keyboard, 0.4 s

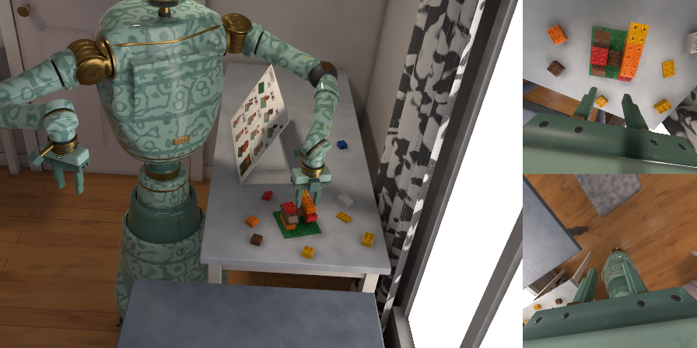R -429 955 1179, 0 100 0, -94 0 35, 45. L 223 1126 1375, 0 100 1, 98 0 22, 45. Base. Camera 1265, 4 60 80, 100 -7 0

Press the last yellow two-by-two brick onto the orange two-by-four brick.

B 47 -21 -2.7
